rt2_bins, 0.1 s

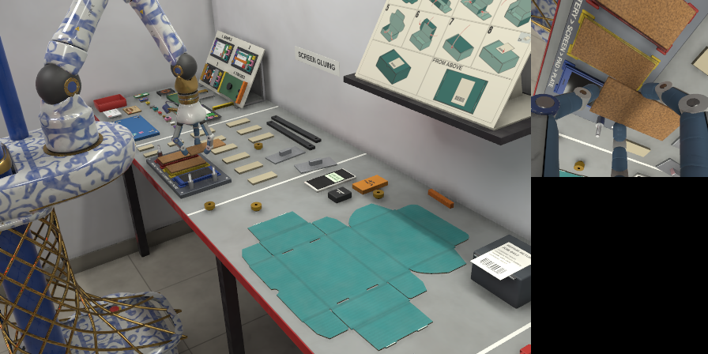R 398 -28 89, 1 0 -100, 100 3 1, 57, tips 0 -35 146, 33 18 146, -32 19 147. Base. Camera -137 -1538 808, 40 79 -47, 87 -48 -7

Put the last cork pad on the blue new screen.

0 116 119 121 128 128 128 180 128 128 128 127 129 128 128 128 128 128 128 128
